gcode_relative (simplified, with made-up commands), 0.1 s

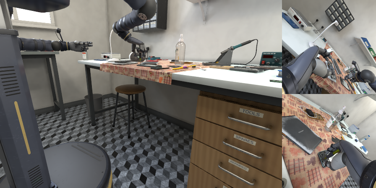R 557 -156 817, 8 -12 -99, 49 -86 14, 21, tips 15 29 124, 24 65 126, 7 66 125, -10 40 66, -21 39 59. L 470 230 904, 29 -96 0, -96 -29 0, 35, tips 15 -22 124, 24 -72 125, 6 -72 125, -10 -40 66, -22 -39 59. Base. Camera -283 -670 856, 82 49 -29, 52 -86 0

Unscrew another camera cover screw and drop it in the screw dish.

T1 G91 G1 X0.0 Y0.0 Z0.0 A0.0 B0.0 C0.0 S12.2
T1 M100 (index) 0.1 -2.0 -0.9
T2 G91 G1 X0.0 Y0.0 Z0.0 A0.0 B0.0 C0.0 S34.6
